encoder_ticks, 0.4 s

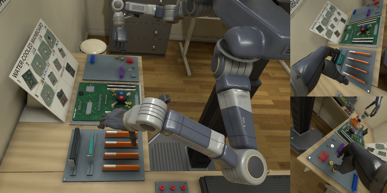R joints 71 56 -75 74 91 -100 -98, 410 -338 70, 0 1 -100, -16 99 1, 14, tips 15 26 125, 15 67 125, 6 44 74, -10 40 66, -22 39 60. L joints 86 62 -73 107 86 -81 -30, 413 308 192, 0 0 -100, -71 70 0, 96, tips 15 12 123, 21 -106 124, 4 -106 125, -13 -107 122, -28 -104 102. Torso joints 608. Base. Camera 424 746 825, -12 -69 -72, -99 6 10
2857,2690,1193,2887,3080,914,931,14,15,26,125,15,67,125,6,44,74,-10,40,66,-22,39,60,3031,2754,1222,3271,3023,1123,1702,96,15,12,123,21,-106,124,4,-106,125,-13,-107,122,-28,-104,102,608,0,0,2048

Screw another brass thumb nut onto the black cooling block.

2849,2663,1178,2850,3049,938,889,14,15,26,125,15,67,125,6,44,74,-10,40,66,-22,40,59,3031,2754,1222,3271,3023,1123,1702,96,15,12,123,21,-106,124,4,-106,125,-13,-107,122,-28,-104,102,608,0,0,2048
